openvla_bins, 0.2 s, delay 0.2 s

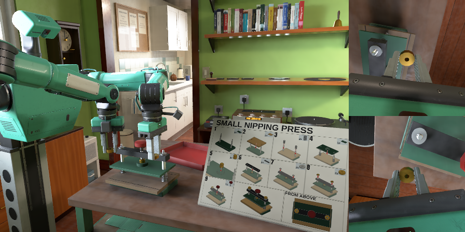R -238 124 1040, 3 98 21, 100 -4 2, 27. L -69 131 959, 3 98 21, -47 20 -86, 29. Base. Camera 483, -3 -98 -21

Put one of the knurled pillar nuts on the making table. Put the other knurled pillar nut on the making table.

121 153 118 128 149 131 56 122 152 120 130 199 142 54 128 128 128
